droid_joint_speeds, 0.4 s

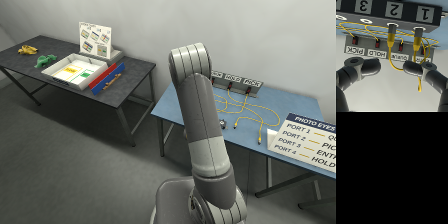R joints -15 41 -17 144 50 -71 -64, 558 -153 110, 74 -51 -45, 52 85 -10, 32, tips 0 -29 158, 30 124 157, 0 27 160, -30 125 157. Torso joints 829. Base. Camera 16 150 833, 63 -6 -77, -10 -100 0

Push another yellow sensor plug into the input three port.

[0.45, -0.62, -0.13, -0.09, -1.14, 1.52, -0.81, 0.78, 0.000, 0.000, 0.000, 0.000, 0.000, 0.000, 0.000, 0.000, 0.000, 0.000, 0.000, 0.000, -0.003, 0.000, 0.000, 0.000]
